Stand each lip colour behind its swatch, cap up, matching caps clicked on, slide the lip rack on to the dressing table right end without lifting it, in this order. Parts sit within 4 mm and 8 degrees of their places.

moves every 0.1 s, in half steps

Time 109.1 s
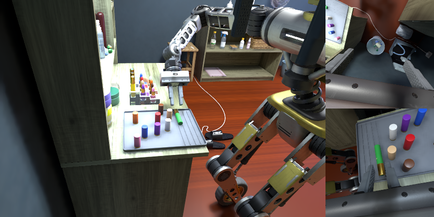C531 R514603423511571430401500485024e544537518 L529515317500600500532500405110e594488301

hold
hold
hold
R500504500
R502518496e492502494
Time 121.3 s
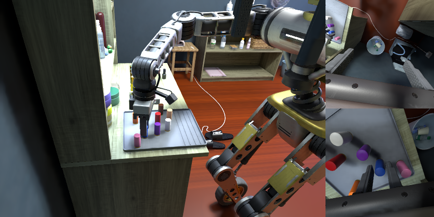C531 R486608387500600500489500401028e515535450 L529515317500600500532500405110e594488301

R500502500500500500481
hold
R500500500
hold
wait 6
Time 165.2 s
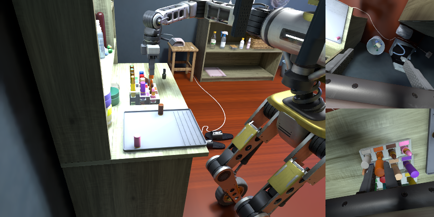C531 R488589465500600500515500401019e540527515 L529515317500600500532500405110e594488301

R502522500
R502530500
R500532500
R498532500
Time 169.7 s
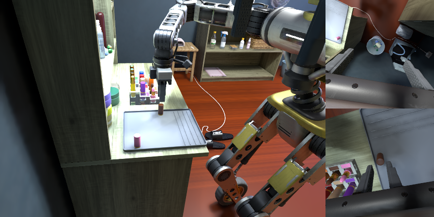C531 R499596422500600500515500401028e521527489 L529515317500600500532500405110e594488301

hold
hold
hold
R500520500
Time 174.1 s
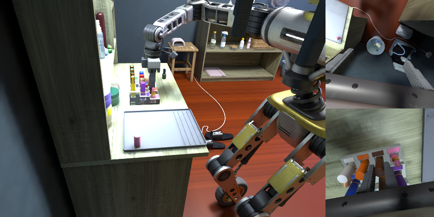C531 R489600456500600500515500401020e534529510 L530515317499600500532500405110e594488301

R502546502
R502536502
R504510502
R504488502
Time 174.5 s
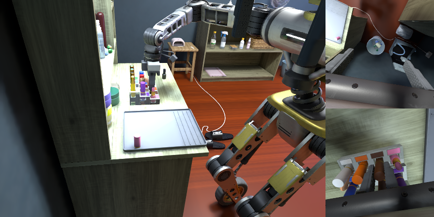C531 R489603455499600500515500401020e534530509 L529516316500600500532500405110e594488301

R502484502
hold
hold
hold
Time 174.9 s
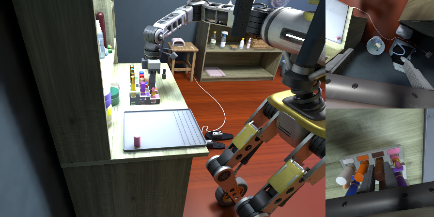C531 R490601456500600500515500401019e534529510 L529515317500600500532500405110e594488301

R500500500500500500510
R500500500500500500509
hold
hold
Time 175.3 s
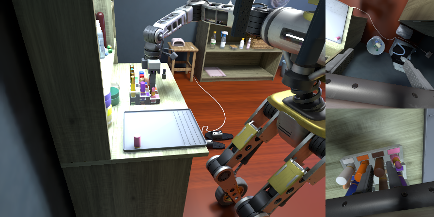C531 R490601456500600500515500401028e534529510 L529515317500600500532500405110e594488301

R500496500
R500474500
R500446500
R500422496
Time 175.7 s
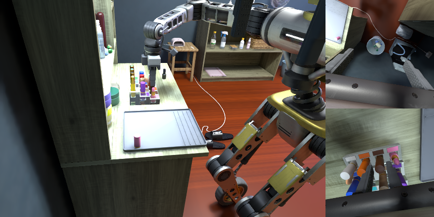C531 R489595456500600500515500401028e535528510 L529515317500600500532500405110e594488301

R499414488
R494438454e475472469
R490472417
R489498399
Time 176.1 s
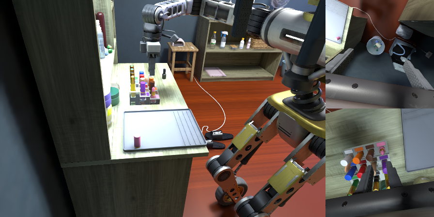C531 R488582446500600500515500401028e530523504 L529515317500600500532500405110e594488301

R489512395
R489518393
R489518393
R487516393
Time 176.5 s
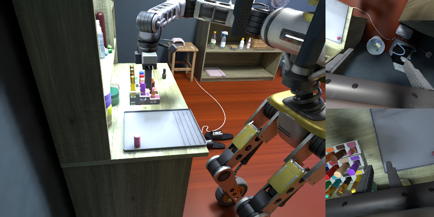C531 R486585422500600500515500401028e520523486 L529515317500600500532500405110e594488301

R487516393
R489516393
R489518395e485506393
R487516395
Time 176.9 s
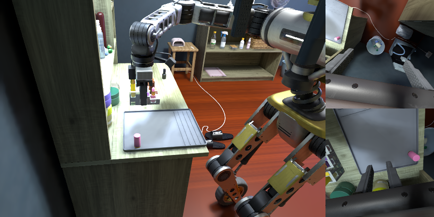C531 R483589399501600500515500401028e515525463 L529515317500600500532500405110e594488301

R489518397
R490526405
R490534419
R492536450
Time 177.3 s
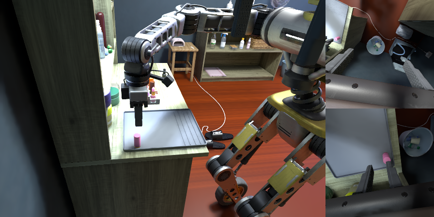C531 R481593380501600500515500401028e517530439 L529515317500600500532500405110e594488301

R495534480
R496522496
hold
hold
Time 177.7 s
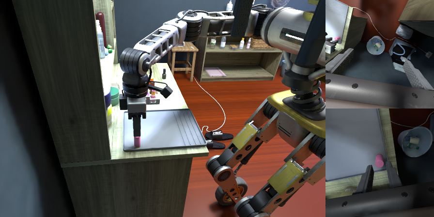C531 R481599375500600500515500401028e519533435 L529515317500600500532500405110e594488301

hold
R500518502
R502538500
R502542500
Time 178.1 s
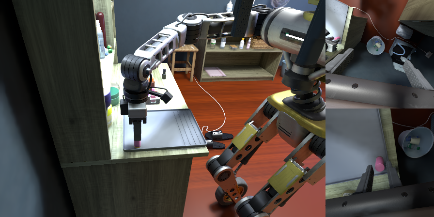C531 R481603375500600500515500401028e519535435 L529515317500600500532500405110e594488301

R500532500
R500518500
R500508500
hold
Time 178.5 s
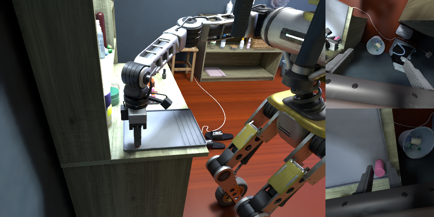C531 R481608375500600500515500401028e519538435 L529515317500600500532500405110e594488301

hold
R500500500500500500481
hold
hold
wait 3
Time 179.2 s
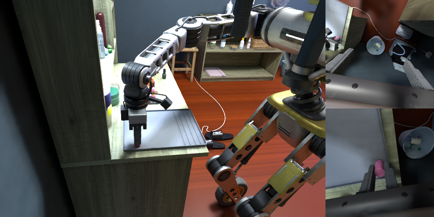C531 R481608375500600500515500401019e519538435 L529515317500600500532500405110e594488301

R500478504
R501456514
R504448542
R509454570
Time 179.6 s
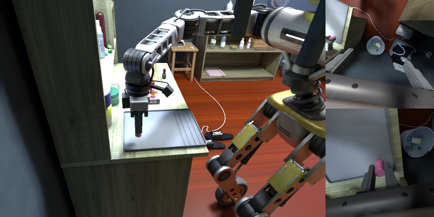C531 R482599382500600500515500401019e517533441 L529515317500600500532500405110e594488301

R512464587
R514472593
R513474597
R515476599
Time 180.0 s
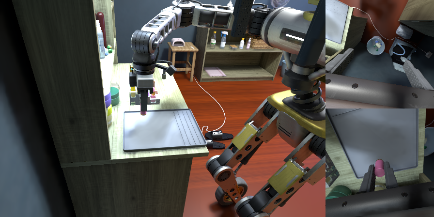C531 R485592402499600499515499401019e515527464 L529515317500600500532500405110e594488301

R515476597
R513476597e522480589
R513474597
R513476597
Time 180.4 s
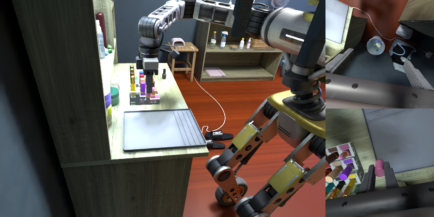C531 R488587424500600499515499401019e520523485 L529515317500600500532500405110e594488301

R514476595
R514478593
R512496585
R509516568
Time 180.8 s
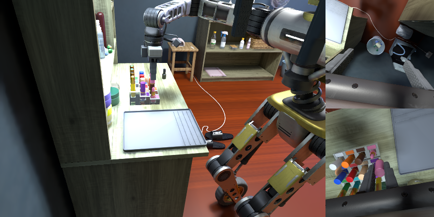C531 R491585443500600499515499401019e529523502 L529515317500600500532500405110e594488301

R506528540
R501528516502500500500
R500518502
hold
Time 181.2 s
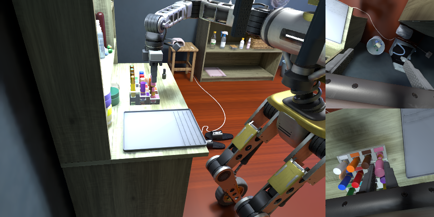C531 R491589446500600500515500401019e531526506 L529515317500600500532500405110e594488301

hold
hold
R500512500
R500522500
R500530500
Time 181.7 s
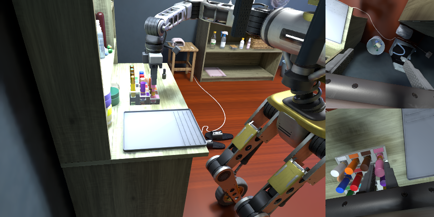C531 R491592446500600500515500401019e531526506 L529515317500600500532500405110e594488301

R500532498e498502498
R500532500
R498532500
R500544500
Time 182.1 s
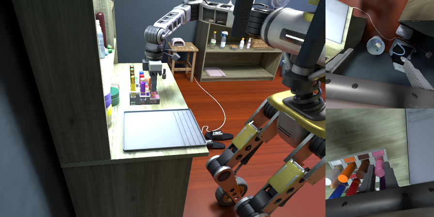C531 R491600446500600500515500401020e530528505 L529515317500600500532500405110e594488301

R500550500
R502548502
R502534502
R504508502
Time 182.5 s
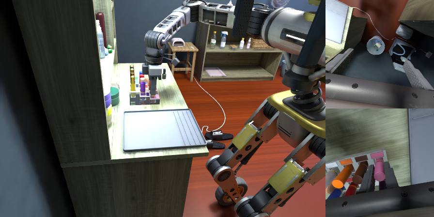C531 R491603446499600500515500401020e530530504 L530515317499600500532500405110e594488301

R504488502
R502484502
hold
R500496500
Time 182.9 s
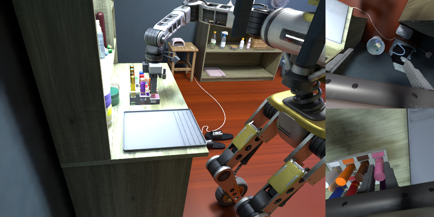C531 R491601446500600500515500401019e530529504 L529515317500600500532500405110e594488301

hold
hold
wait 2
R500500500500500500510
R500500500500500500509
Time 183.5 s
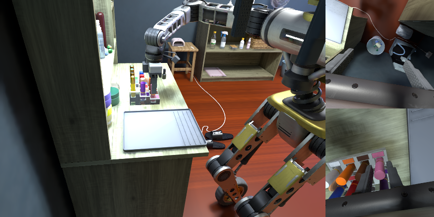C531 R491601446500600500515500401029e530529504 L529515317500600500532500405110e594488301

hold
hold
R500496500
R500474500
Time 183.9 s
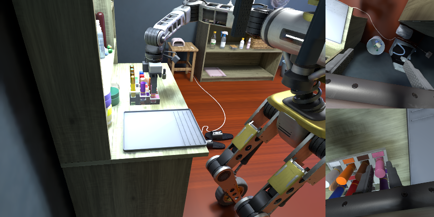C531 R491600446500600500515500401028e530529505 L529515317500600500532500405110e594488301

R500450500500502500528
R498430498500506502500
R496426496500512504500
R492454492500522506500
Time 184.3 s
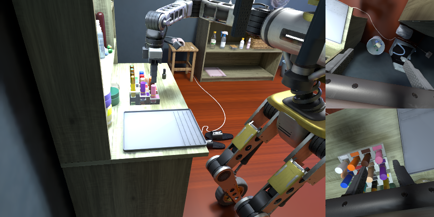C531 R490585446497600500508500400056e531525506 L529515317500600500532500405110e594488301

R490484490500532508500e496486494
R488498489500534508500
R488500489502534510500
R490502490502534510500
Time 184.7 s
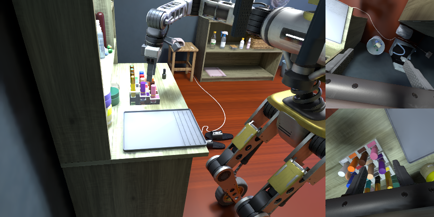C531 R488585444492600502485500401056e530523504 L529515317500600500532500405110e594488301

R490500490502534508500
R488500489504534508500
R488500489504534510500
R490500492504534510500
